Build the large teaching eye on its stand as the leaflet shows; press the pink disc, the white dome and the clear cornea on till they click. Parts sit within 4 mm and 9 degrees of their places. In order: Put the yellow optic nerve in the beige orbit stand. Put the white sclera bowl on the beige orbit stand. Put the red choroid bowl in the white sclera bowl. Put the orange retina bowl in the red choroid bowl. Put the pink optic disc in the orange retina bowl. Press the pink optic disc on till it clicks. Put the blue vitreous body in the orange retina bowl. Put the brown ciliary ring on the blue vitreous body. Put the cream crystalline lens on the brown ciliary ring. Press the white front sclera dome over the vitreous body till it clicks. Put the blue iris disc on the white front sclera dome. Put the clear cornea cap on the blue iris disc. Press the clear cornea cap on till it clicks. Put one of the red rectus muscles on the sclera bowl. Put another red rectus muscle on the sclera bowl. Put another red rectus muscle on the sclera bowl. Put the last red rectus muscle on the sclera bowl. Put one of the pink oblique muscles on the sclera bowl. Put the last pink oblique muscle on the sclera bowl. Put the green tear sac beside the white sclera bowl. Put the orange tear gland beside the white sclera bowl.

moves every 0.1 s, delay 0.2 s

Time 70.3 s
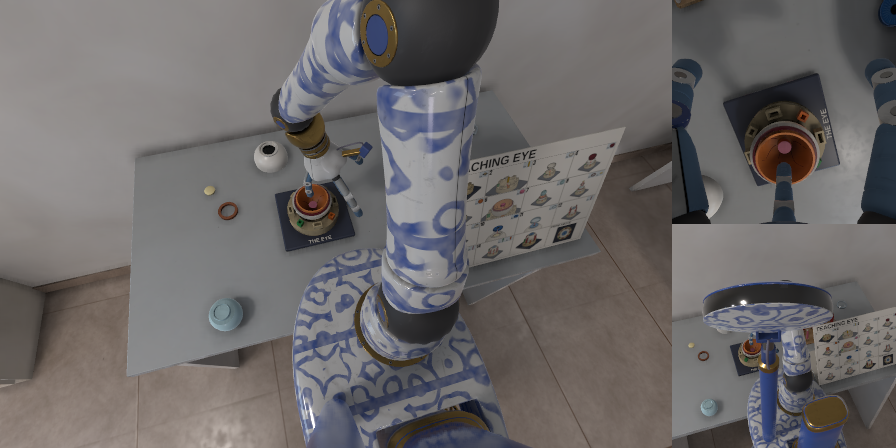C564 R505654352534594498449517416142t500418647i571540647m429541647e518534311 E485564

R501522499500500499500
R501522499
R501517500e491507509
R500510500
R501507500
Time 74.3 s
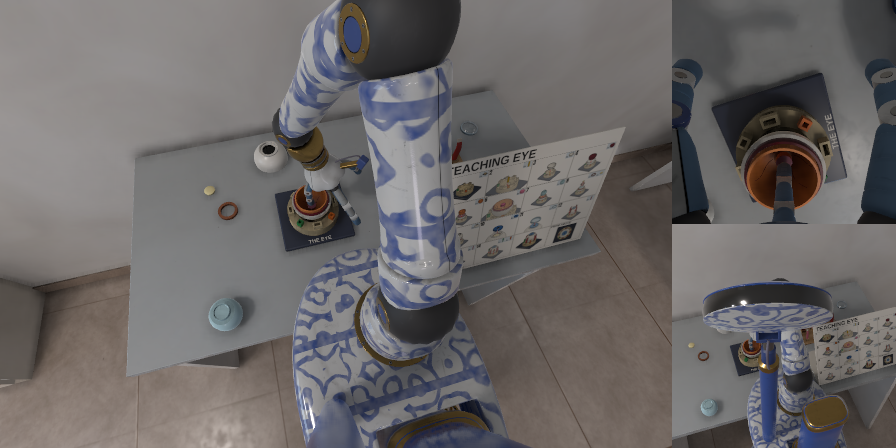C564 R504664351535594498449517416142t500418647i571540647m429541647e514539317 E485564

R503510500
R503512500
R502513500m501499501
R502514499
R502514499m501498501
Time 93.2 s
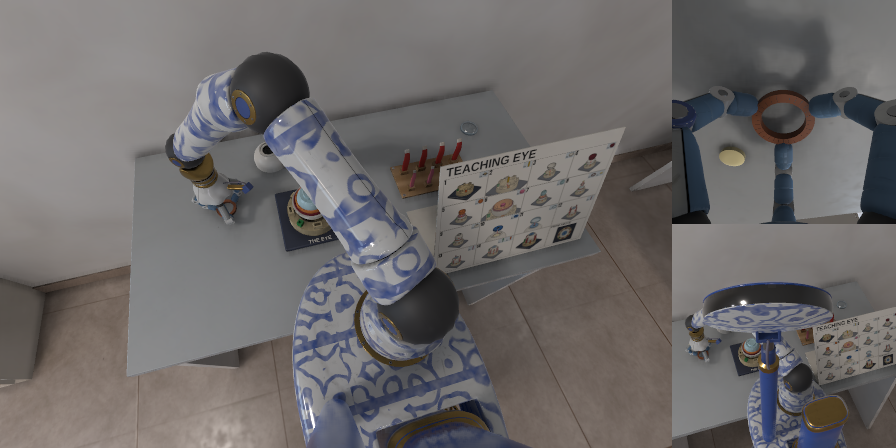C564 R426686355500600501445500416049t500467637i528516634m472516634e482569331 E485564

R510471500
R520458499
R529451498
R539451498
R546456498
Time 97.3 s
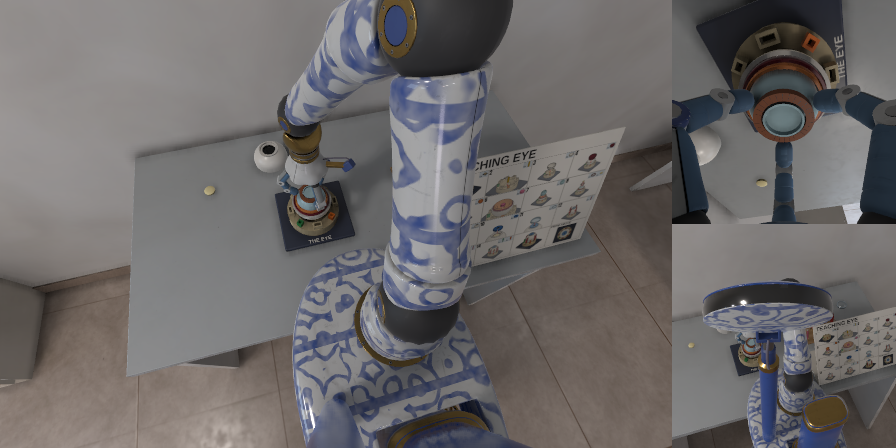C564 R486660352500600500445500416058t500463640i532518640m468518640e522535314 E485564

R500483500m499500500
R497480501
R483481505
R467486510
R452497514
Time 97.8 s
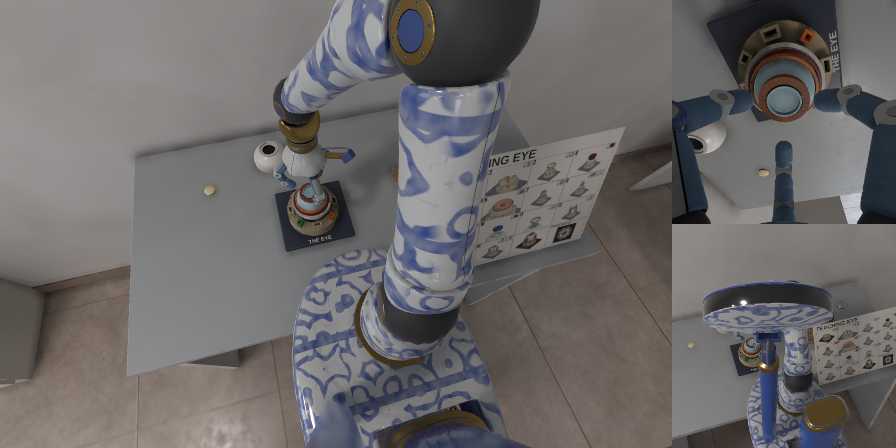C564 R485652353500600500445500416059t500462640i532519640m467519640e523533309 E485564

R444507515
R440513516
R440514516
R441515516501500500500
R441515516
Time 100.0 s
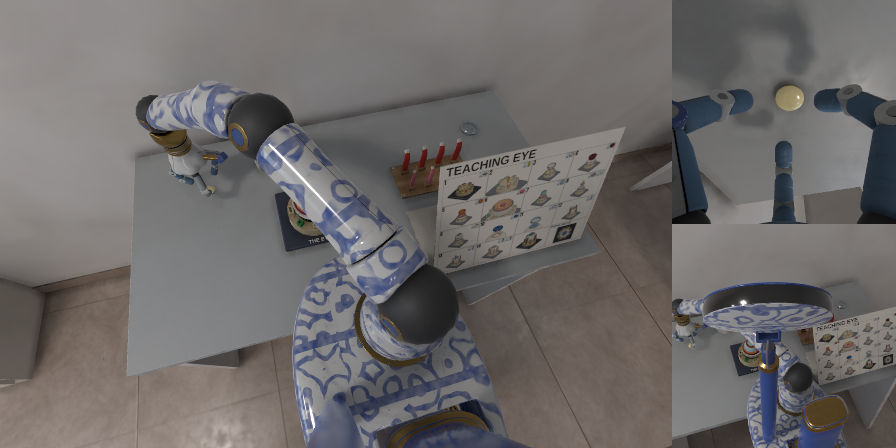C564 R410680374500600500445500416059t500462640i532519640m467519640e475587335 E485564

R501518498i497498497m503498497
R501517499t500501499i498499499m502499499
R501514499t500501499
R500508500t500502499
Rt500503499
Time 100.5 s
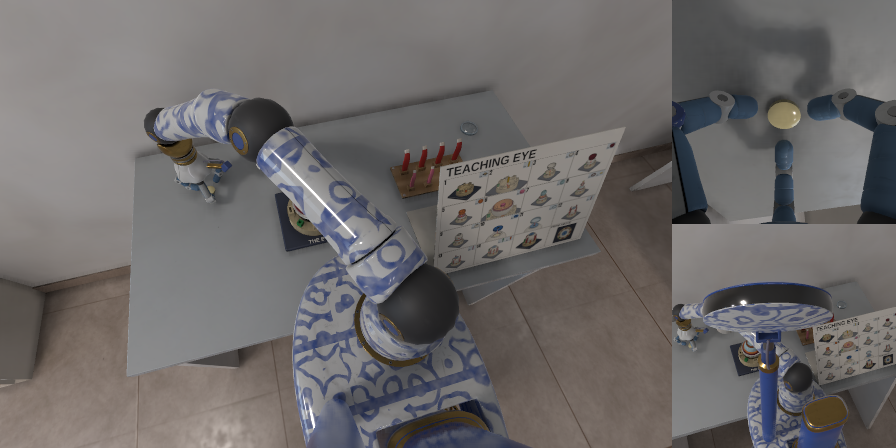C564 R411688372500600500445500416046t500467634i526515633m474515633e474590335 E485564

Rt500504500
Rt500501500i497498499m503498499
Rt500504498i492495497m508495497
Rt500506497i489494495m511493495
Rt500506497i490495496m510494496
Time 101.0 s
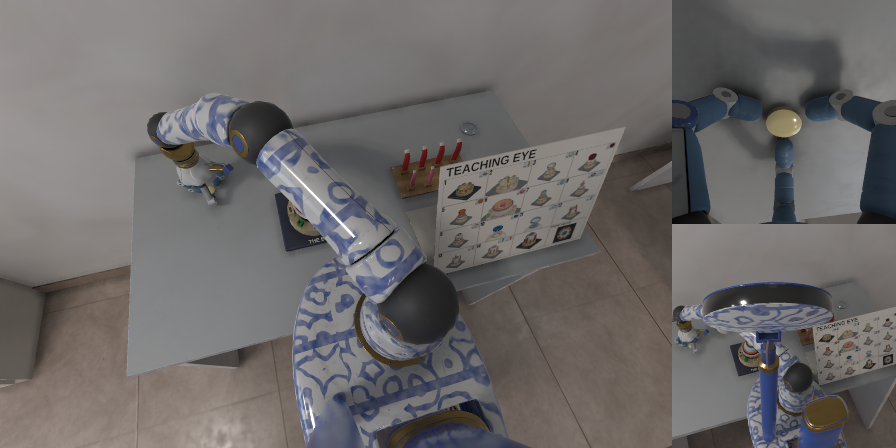C564 R411690372500600500445500416040t500471633i524514632m476514632e474591336 E485564

Rt500505498i493496497
Rt500505499m505497499
Ri495496498m505497498
R500500500
R500495500
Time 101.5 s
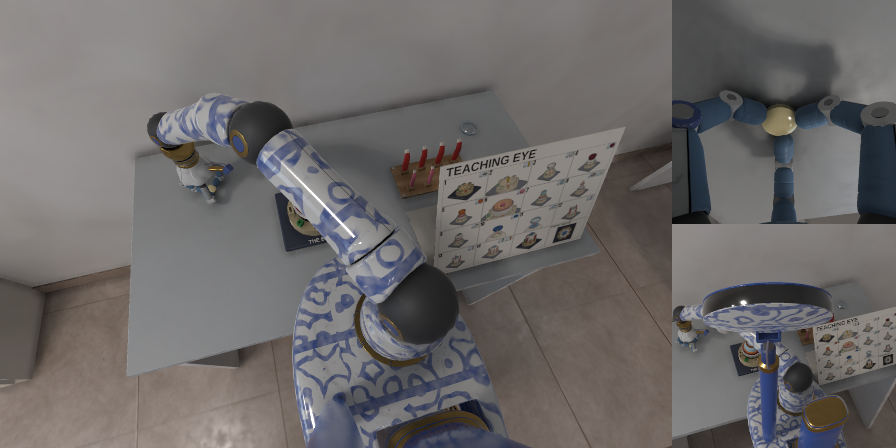C564 R411690372500600500445500416025t500475631i516510629m484509630e474591336 E485564

R500490500
R500491500m505497497
hold
hold
hold
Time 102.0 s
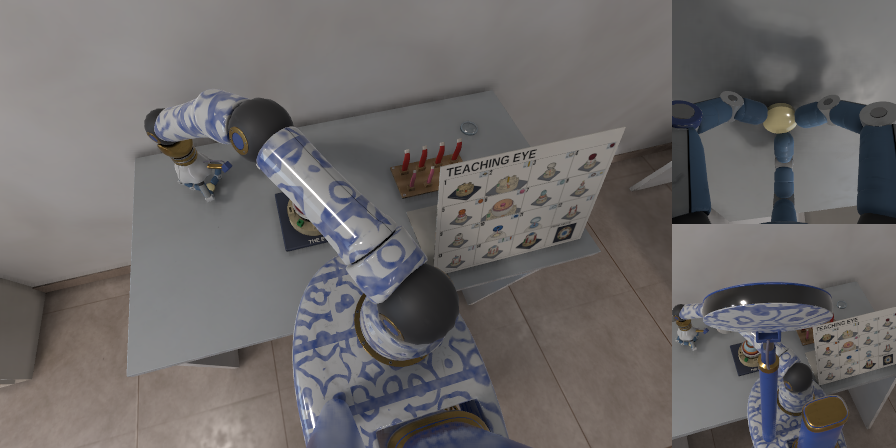C564 R411687372500600500445500416024t500476631i516509631m485509630e474589335 E485564

R501504500
R501508500
R500507500
hold
hold
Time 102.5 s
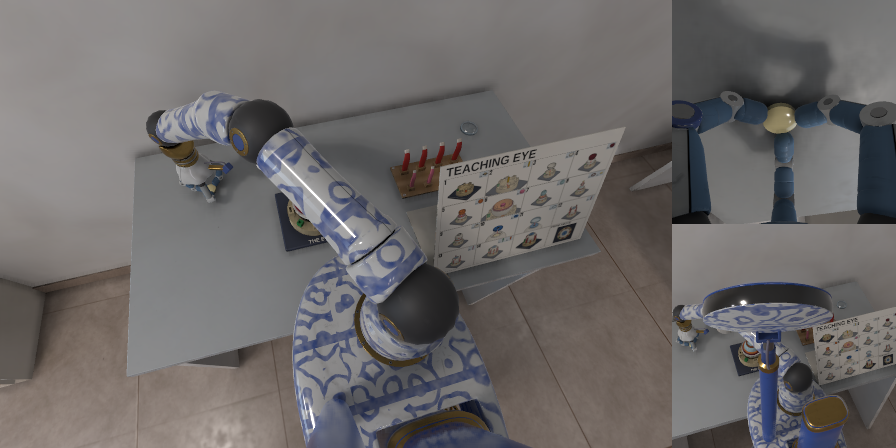C564 R411689372500600500445500416024t500476631i516509631m485509630e474590335 E485564

Rt500503498i496497497m504498497
Rt500501499i498499499m501499499
Rt500499500i501500500m499500500
Rt500499500i501501500m499501500
Rt500498500i502501500m498501500
Rt500497500i503502500m497502500
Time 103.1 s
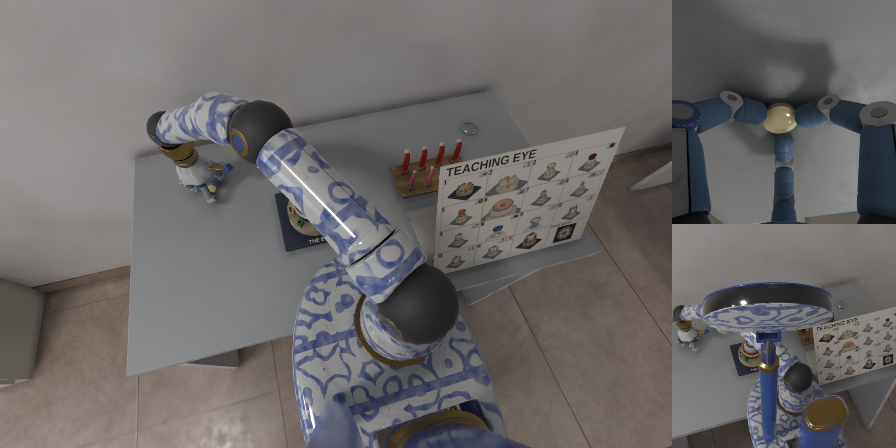C564 R411689372500600500445500416025t500475631i516509631m485509630e474590335 E485564

Rt500494501i506504501m493504501
Ri508505502m491505502
Rm492505502
Ri505503501
hold
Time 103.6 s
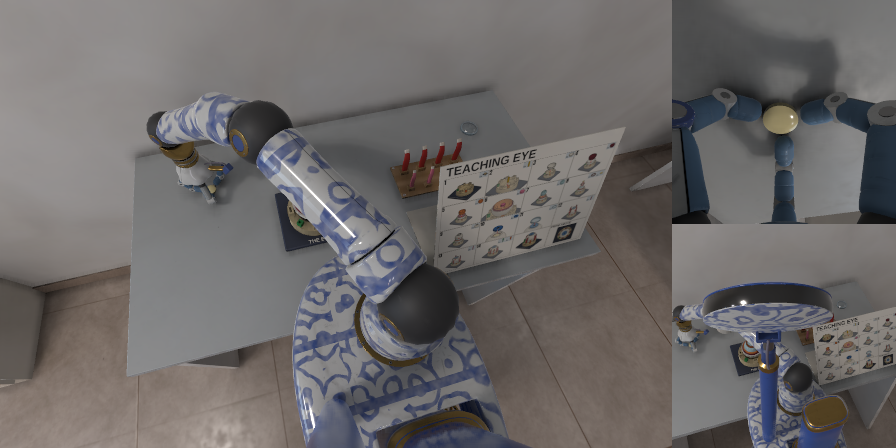C564 R411689372500600500445500416038t500470632i522513631m479513631e474590335 E485564

Rm498501500
R500498500
R500494500
R500489500
R501485500
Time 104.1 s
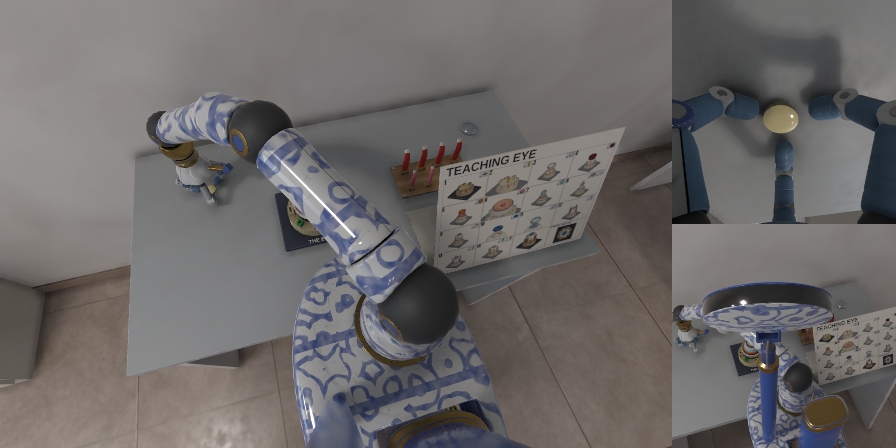C564 R411689372500600500445500416047t500468632i527516632m473516632e474590335 E485564

R501483500
R500484500
R500486500
R500492500
hold
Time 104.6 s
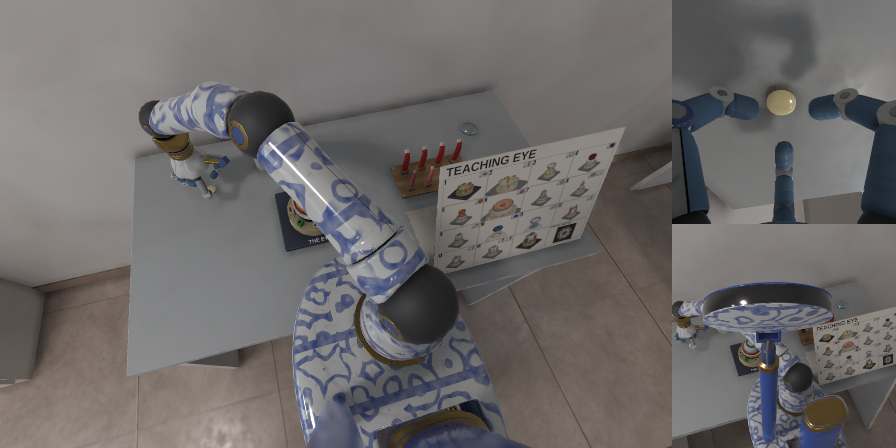C564 R411681372500600500445500416047t500468632i527516632m473516632e475586335 E485564

R500499500
hold
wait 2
R501506501m501499500
R502512502t500502500i497498499m503498499
R502517502i498499500m502499500
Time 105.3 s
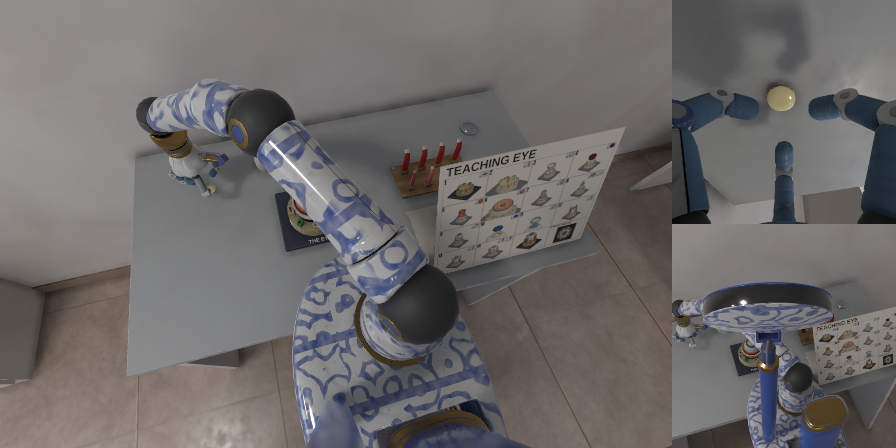C564 R411680372500600500445500416047t500468632i527516632m473516632e475585335 E485564

R501518501t500501500
R500517500t500503498i496497498m504498498
R500514500t500502500i499499500m501499500
R500508500t500502499i496498499m504497499
Rt500500501i501501501m499500501
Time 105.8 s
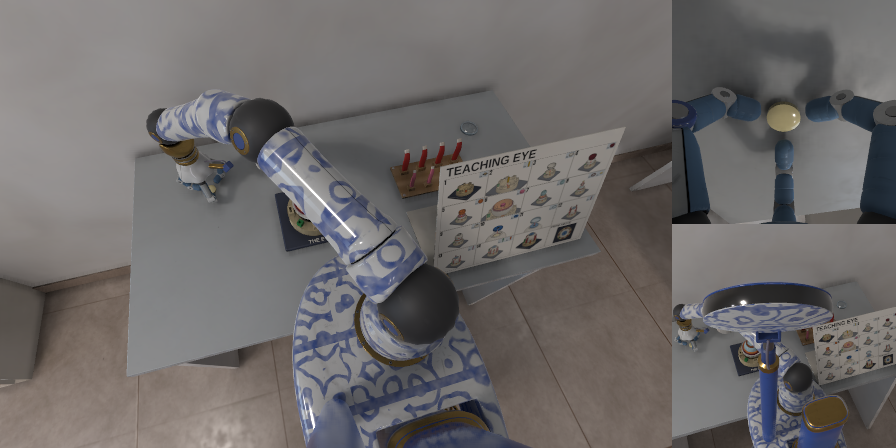C564 R411689373500600500445500416040t500471632i524514631m476514631e474590336 E485564

Rt500500501
Ri502501501
Rt500503501i498499501m502499501
Rt500505500i496498501m504498501
Rt500505500
Rt500504500i496497500m504498500
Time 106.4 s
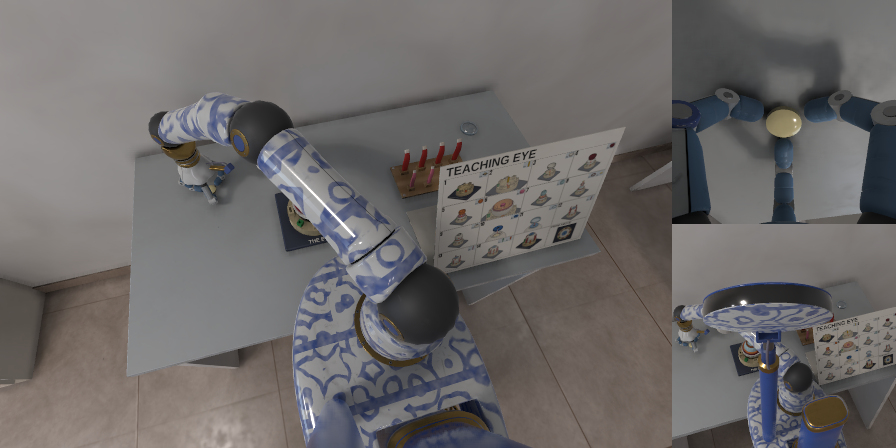C564 R411690373500600500445500416037t500473633i523513632m477513632e474591336 E485564

Rt500503500i496497500m504498500
Rt500503500i496497500m504498500
Rt500498500i499500500m502499500
Rt500501498i497498498m503498498
Rt500504497i493496496m506496496
Rt500507496i491495494m509495494
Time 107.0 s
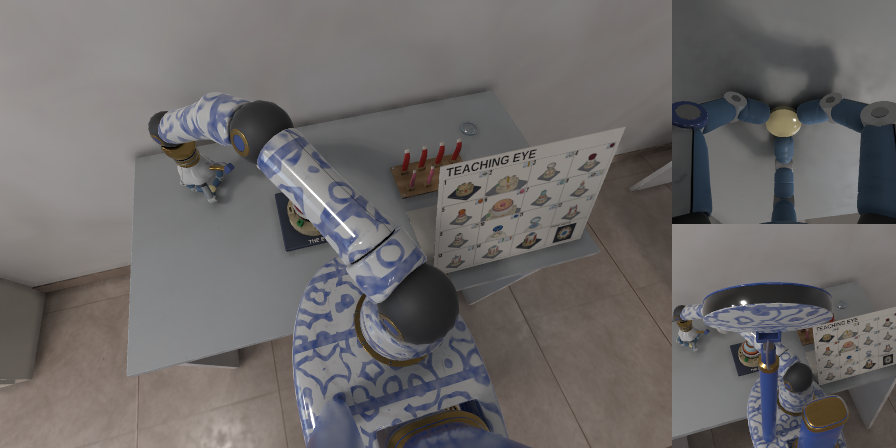C564 R411690373500600500445500416028t500477633i518511633m481511633e474591336 E485564

Rt500506497m508496495
hold
hold
hold
R500499500
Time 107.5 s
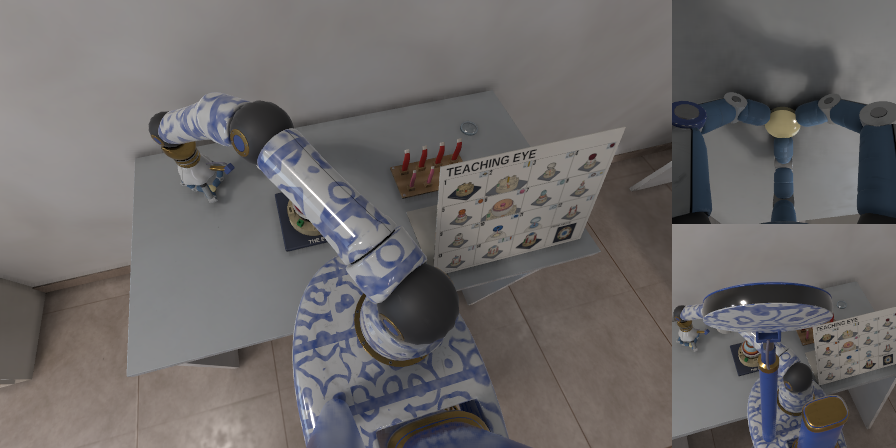C564 R411690373500600500445500416025t500478632i517510632m482510631e474591336 E485564

R500494500
R500489500
R501491500
hold
hold
hold
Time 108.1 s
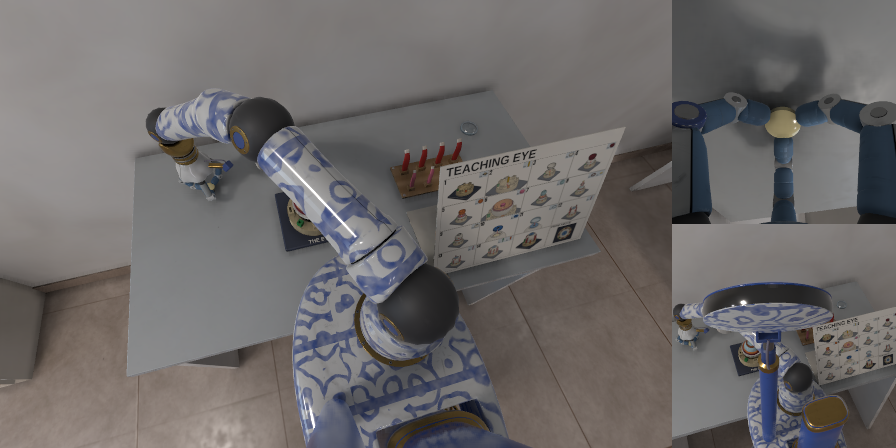C564 R411687373500600500445500416025t500478632i517510632m482510631e475589336 E485564

R500498500
R501494499
R506483498
R514472497
R528463494
R539458490499500500500
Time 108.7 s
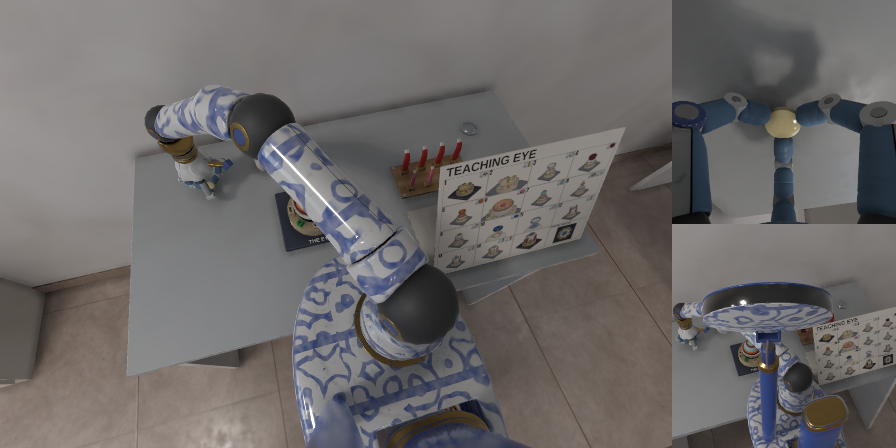C564 R412684372500600500445500416025t500478632i517510632m482510631e476586335 E485564

R547456488
R550457487i493495496
R553461486
R556465485
R559471485
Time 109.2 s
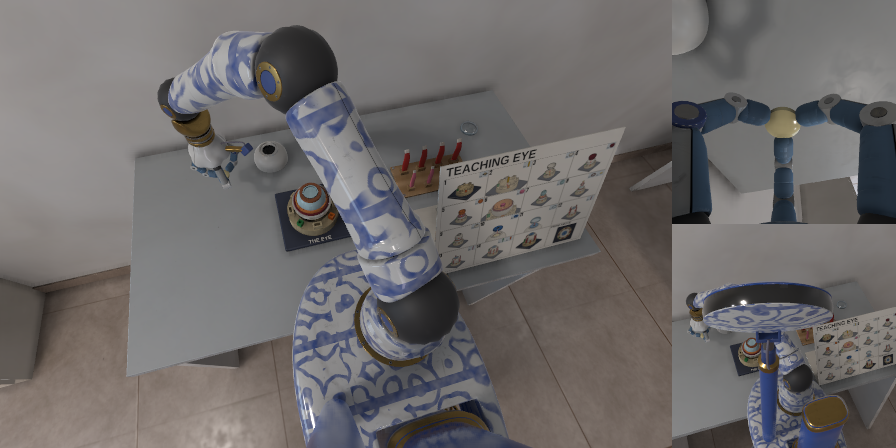C564 R432663367499600500445500416025t500478632i517510632m482510631e493559332 E485564

R561478484
R563487483
R563496483
R560503484
R555508486
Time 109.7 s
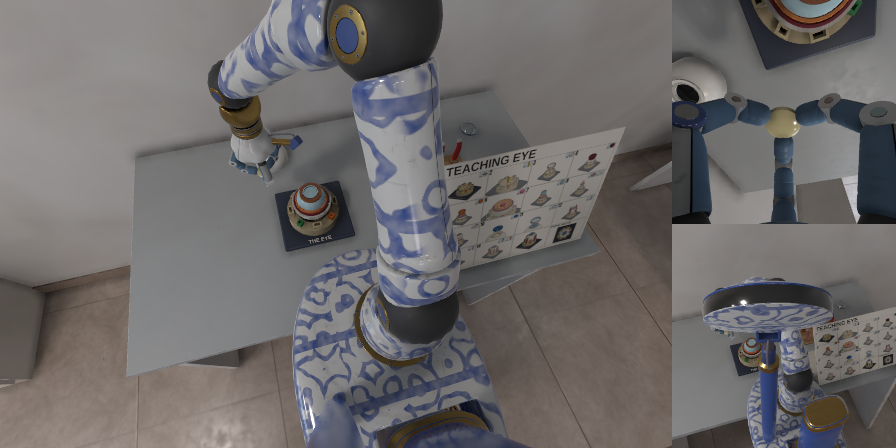C564 R462650359499600501445500416025t500478632i517509632m483510631e514539318 E485564

R539512490
R523514494
R510510497
hold
hold
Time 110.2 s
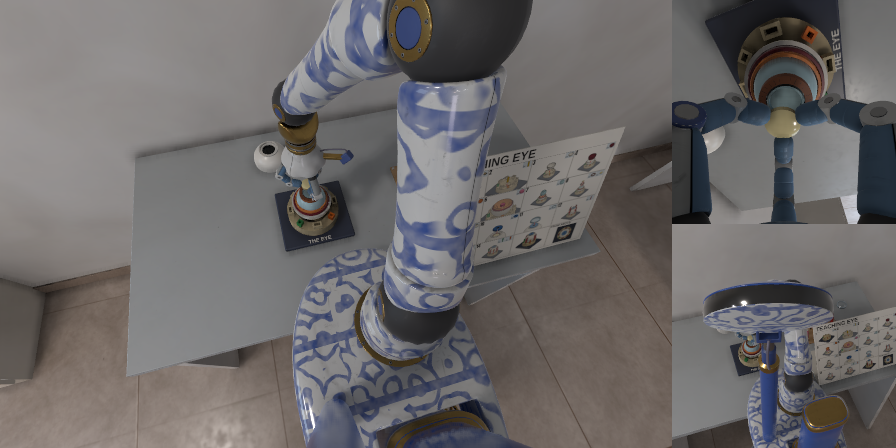C564 R485655353500600500445500416025t500478632i517509632m483510631e523534311 E485564

hold
R498503500501500499500
R498506500503500497500
R498507500m507495496
R499506500
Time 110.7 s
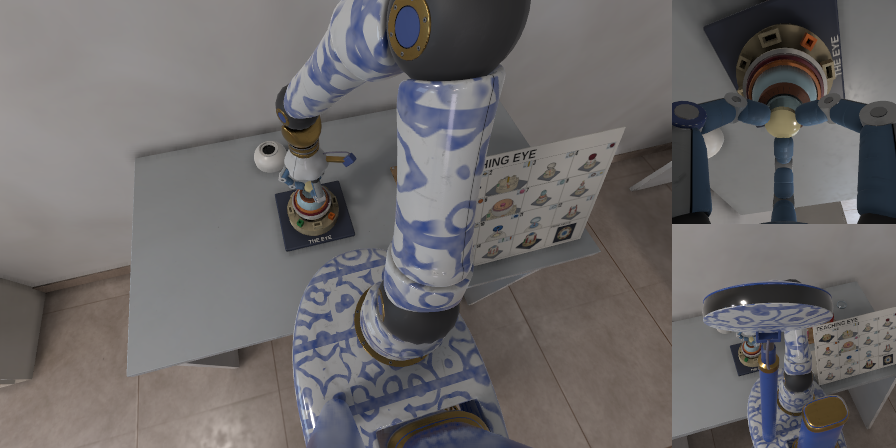C564 R486656353501600500446501416025t500478632i517509632m483510631e523534311 E485564

R500505500
R500504500
R500503500
hold
hold
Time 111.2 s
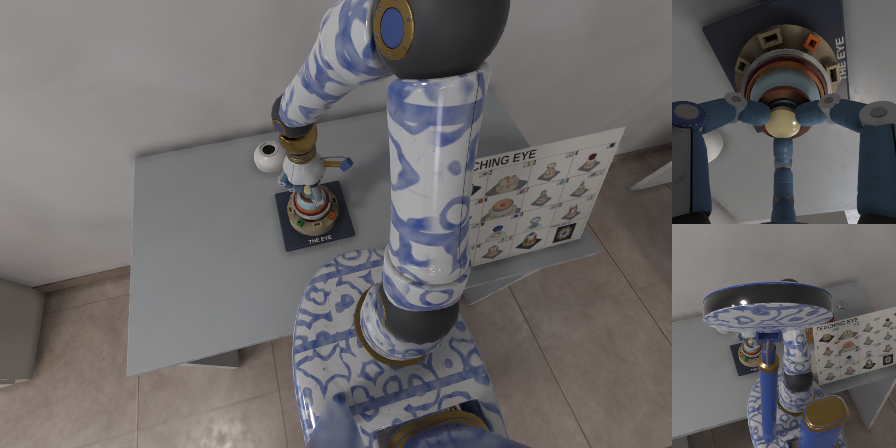C564 R485659353503600502446504416025t500478632i517509632m482509631e521535313 E485564

R500500500t500504498i495496497m505497497
Rt500501499i498499499m502499499
Rt500499500i501500500m499500500
Rt500499500i501501500m499501500
Rt500498500i502501500m498501500
Rt500498500i502501500m498501500
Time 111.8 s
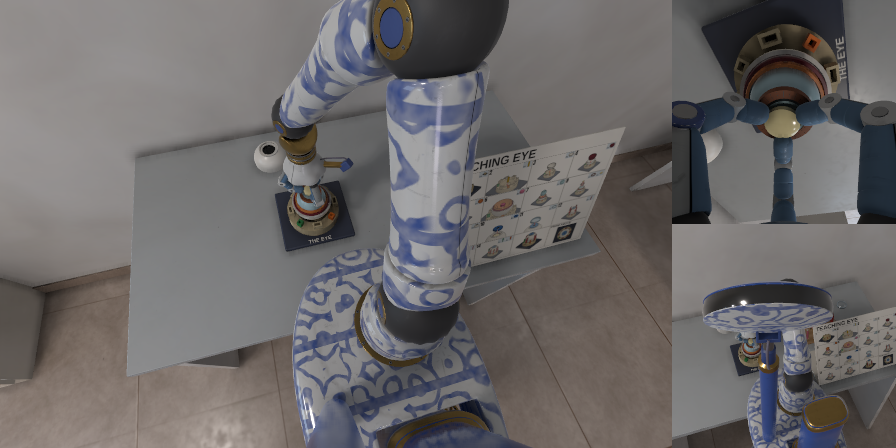C564 R485660353503600502446504416027t500477632i518510632m482510631e521535313 E485564

Rt500495500i505503500m495503500
Rt500496500i506504501m494504501
Ri507504501
Ri505503501m498502501
hold
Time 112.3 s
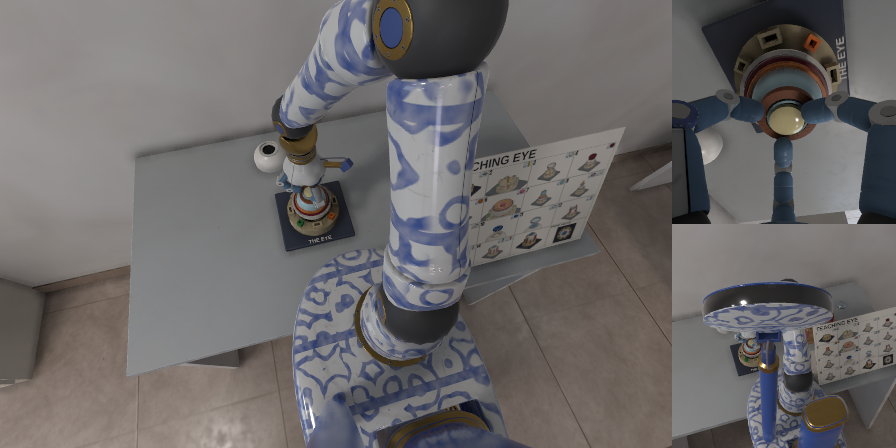C564 R485660353503600503446504416038t500472632i523513632m477513632e521535313 E485564

Ri500500501
Ri499500501
R500497500i498499500m500500501
R500493500i498500500
R500487500
R500481500
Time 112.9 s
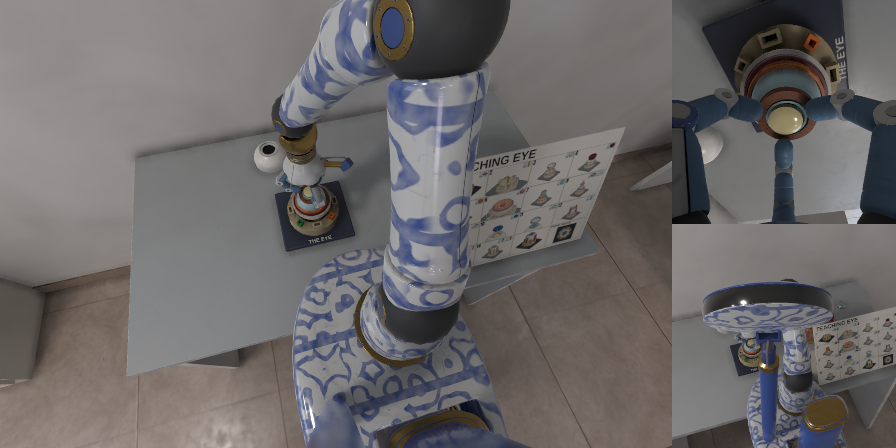C564 R485659353503600503445504416041t500472632i525514633m475514633e521535313 E485564

R500480500
R501482500
R500489500
hold
R500500500
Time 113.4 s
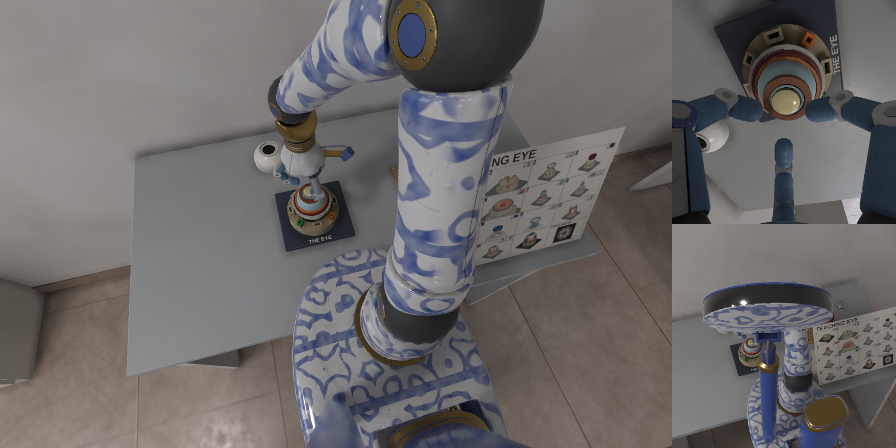C564 R486650353503600503446504416040t500472632i524515633m476514633e523532307 E485564

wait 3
Rt500498503i502501502m498501502
Rt500487511i512506510m488507510
Rt500471515i529516515m472517515
Rt500459512i538522512m462522512
Rt500463505i535520505m466520505
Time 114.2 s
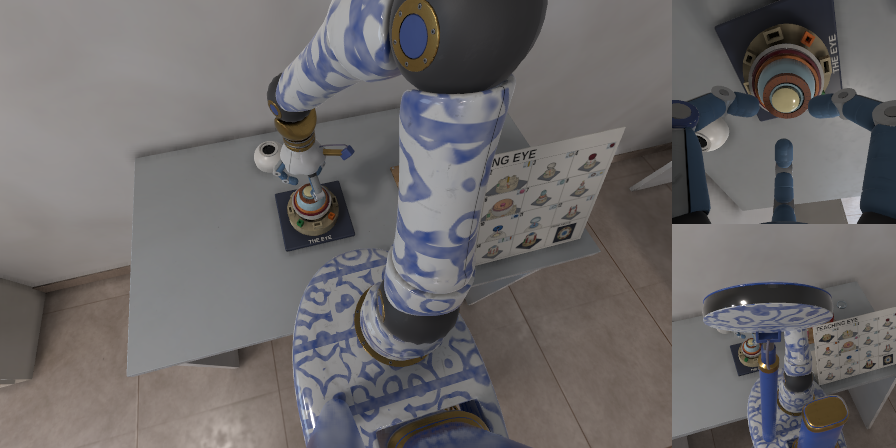C564 R486650353503600503446504416055t500464639i530518639m469518639e523532306 E485564

Rt500475499i522513499m478513499
Rt500487498
hold
Rt500497499
hold
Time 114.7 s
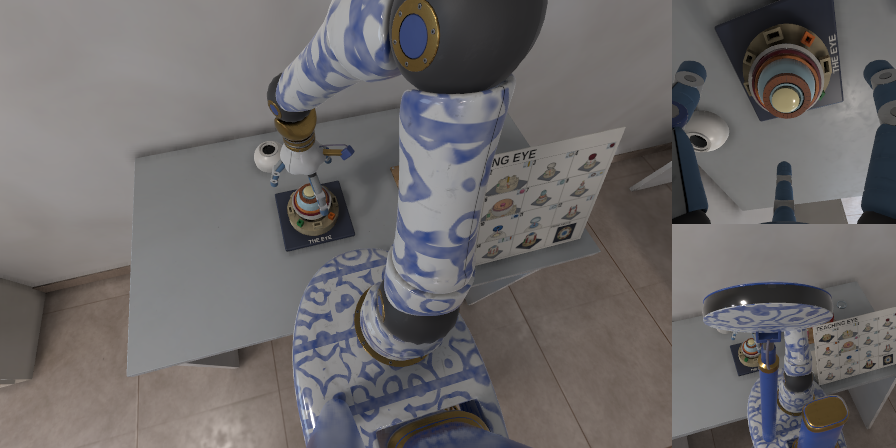C564 R486650353503600503446504416142t500420647i570541647m430541647e523532306 E485564

hold
R495497507t500508500i495497500m504497500
R489493516t500513501i491494500m509494500
R480490529t500512500i490494500m509494499
R474489539499500501500t500509499i491495499m509495499
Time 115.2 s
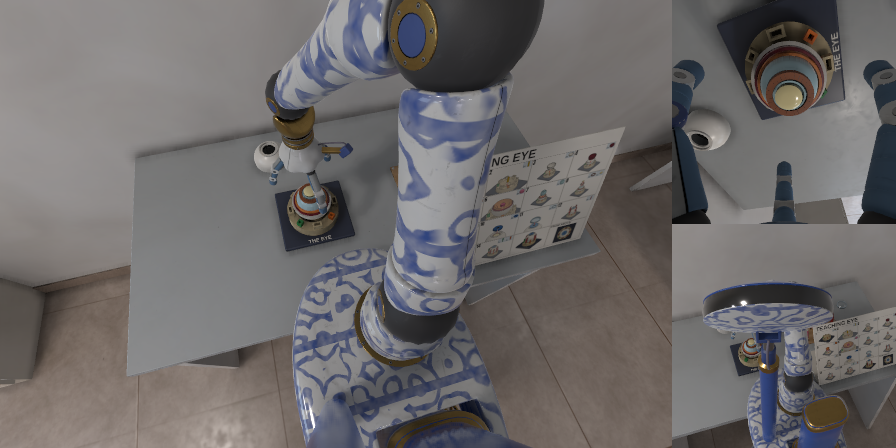C564 R484649355503600503446504416141t500422647i568539647m432540647e523532307 E485564

R468491547t500506499i497498499m503498499
R465496552499500501500t500504500i496498500m504498500
R464505552t500496501i496498501m504498501
R465515551500500501500t500502502i487493501m513493501
R467527547t500501500i499499500m502499500
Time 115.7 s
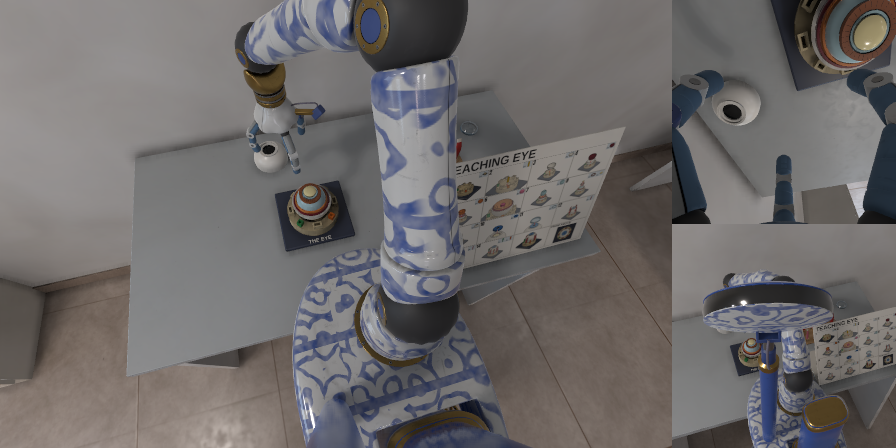C564 R469645377502600500445501416116t500435646i558533646m442533647e518541323 E485564

R470536543501500502500t500504500i497498500m503498500
R475542537t500501499i505503499m495503499
R480542529
R487535518501500501500
R493525509
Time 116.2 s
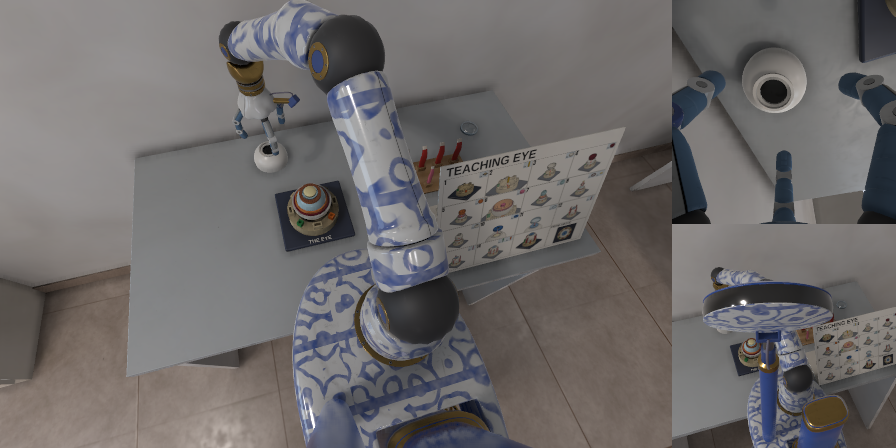C564 R454661399500600499445499416108t500436647i553531647m447531647e505565342 E485564

R498513504
hold
hold
R500500499
R500501499
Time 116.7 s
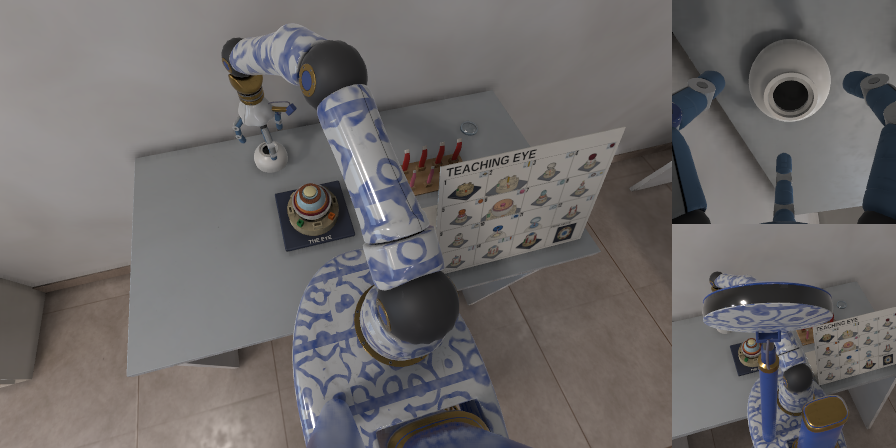C564 R451670403500600499445499416112t500436647i555532646m445532646e501576347 E485564

R501505497
R502510495
R502516496
R501521497
R501522499
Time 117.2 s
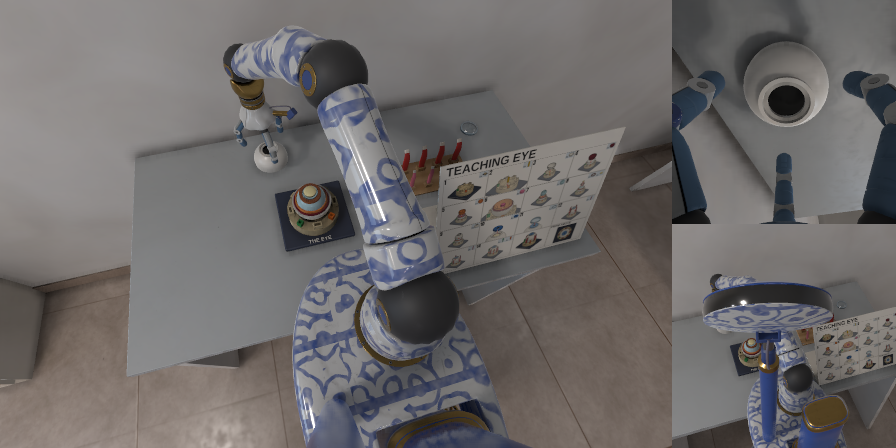C564 R452673401500600500445500416112t500436647i555532646m445532646e501575347 E485564

R501520500
R500512500
hold
hold
hold
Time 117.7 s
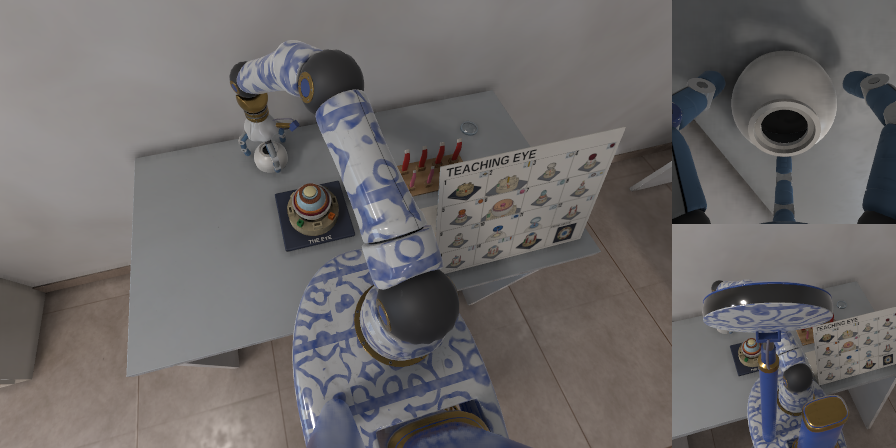C564 R452682401500600500445499416112t500436647i555532646m445532646e500580349 E485564

hold
Rt500505500i497498500m503498500
Rt500507500i495497500m505497500
hold
Rt500503500i495497500m505497500
Ri495497500m505497500
Ri495497500m505497500
Rt500502500i495497500m505497500
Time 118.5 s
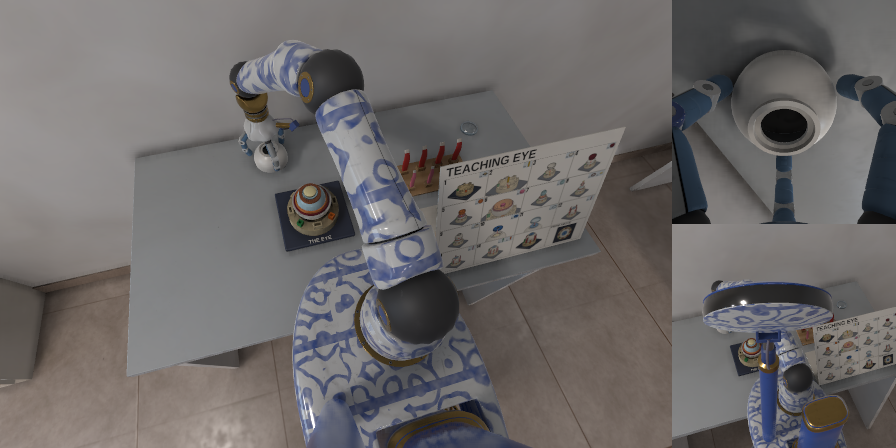C564 R452682401500600500445500416099t500443647i550529646m450529646e500580349 E485564

Rt500503500i495497500m505497500
Rt500504500i499500500m501500500
Rt500503500i495497500m505497500
Rt500509500i487492499m513492499
Rt500516499i478487497m522487497
Rt500518499i477487496m523487496
Rt500518498
hold
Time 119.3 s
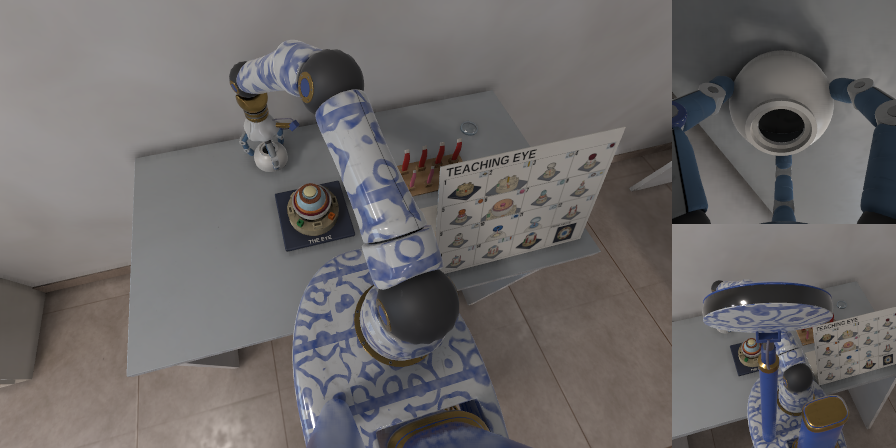C564 R452682401500600500445500416088t500445647i544525647m456525647e500580349 E485564

R500496500
R501490499
R503480497
R505472493
R509463487
R513457481
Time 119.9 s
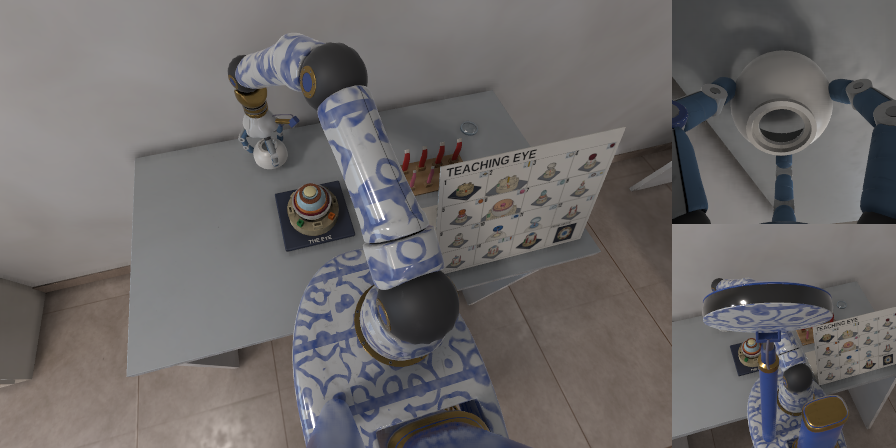C564 R453676400500600500445500416087t500447647i543525647m456525647e501577348 E485564

R517455477
R520458473
R523464468
R526470464
R528477461
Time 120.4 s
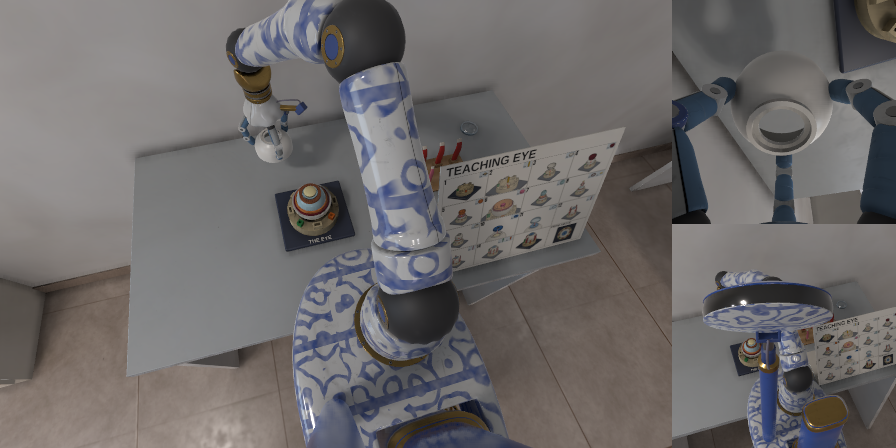C564 R461655389499600501445500416087t500447647i543525647m456525647e510557338 E485564

R529483458
R530489456
R531493456
R530497457
R528501460
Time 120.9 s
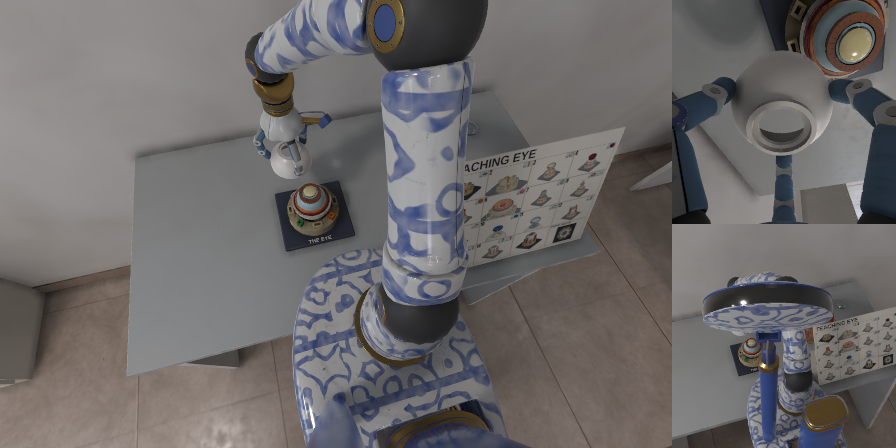C564 R475646368499600501445500416087t500447647i543525647m456525647e520539320 E485564

R521506471
R513510483
R505508493
R502503497
hold
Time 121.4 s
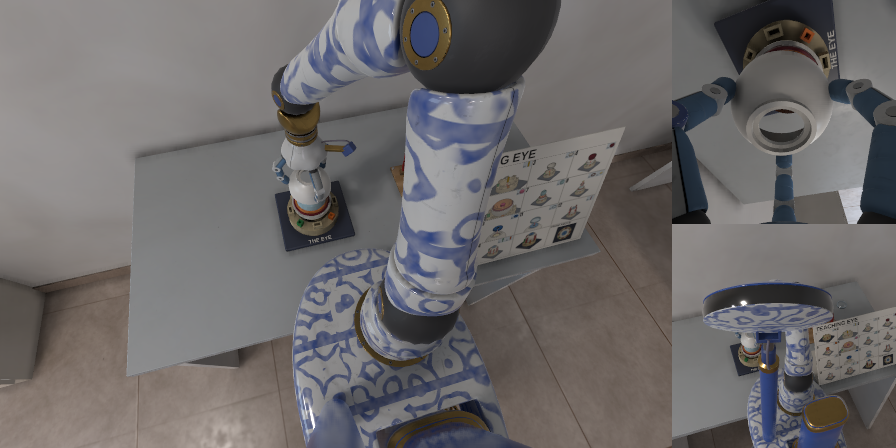C564 R486648353500600500445500416087t500447647i543525647m456525647e525531306 E485564

hold
R499505500
R499510500
R499515500
R499517500
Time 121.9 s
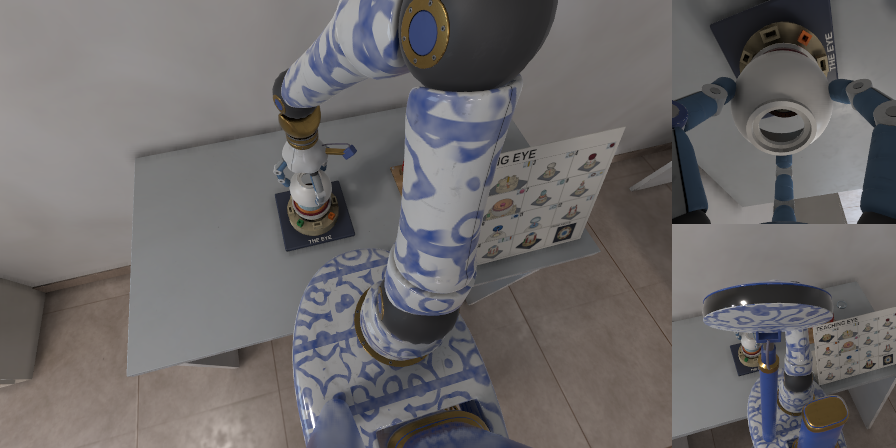C564 R486650352500600500445500416087t500447647i543525647m456525647e525532307 E485564

R499515499
R500512499
R501512500
R500512500
R500508500
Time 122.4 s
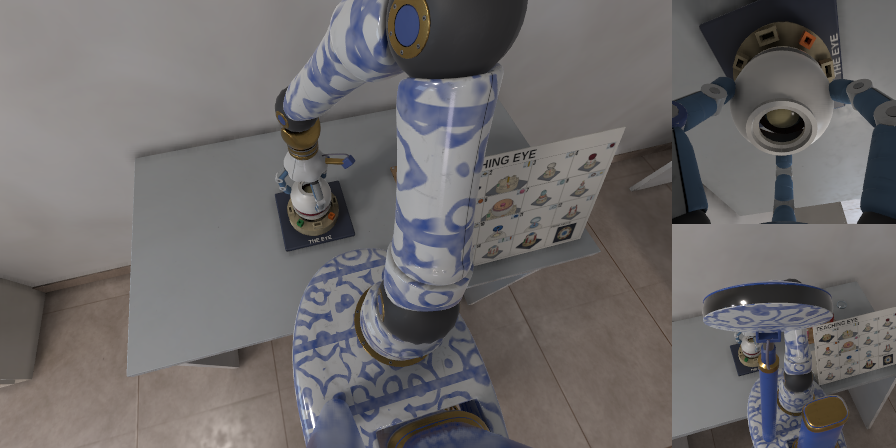C564 R486658352500600500445500416087t500446647i543525647m456525647e523534312 E485564

hold
hold
hold
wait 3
R501499501
hold
